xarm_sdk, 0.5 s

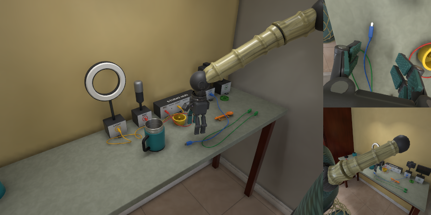R 694 -158 82, 2 2 -100, 95 -31 1, 76. Base. Camera 147 355 624, 74 -44 -51, -53 -85 -4
arm.set_servo_cartesian([693.8, -157.6, 82.4, 179.4, -1.3, 71.8])
arm.set_gripper_position(573)
base.move(0.0, 0.0, 0.0)

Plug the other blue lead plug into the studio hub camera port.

arm.set_servo_cartesian([675.3, -123.9, 72.0, 179.9, 0.3, 78.6])
